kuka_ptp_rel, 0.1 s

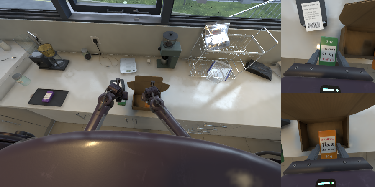R joints 5 5 -39 92 17 -80 21, 461 -32 143, 26 0 -97, 1 -100 0, 57. L joints -6 7 -11 101 -14 -78 26, 461 172 144, 26 0 -97, 0 -100 0, 57. Torso joints 945. Base. Camera 121 6 839, 49 4 -87, 8 -100 0

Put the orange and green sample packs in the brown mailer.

R: PTP_REL {A1 0.31, A2 -0.84, A3 1.98, A4 -1.58, A5 -1.07, A6 0.91, A7 -0.96}
R: GRIP(53.0)
L: PTP_REL {A1 0.05, A2 0.01, A3 -0.05, A4 -0.04, A5 0.03, A6 -0.01, A7 0.02}
L: GRIP(53.0)
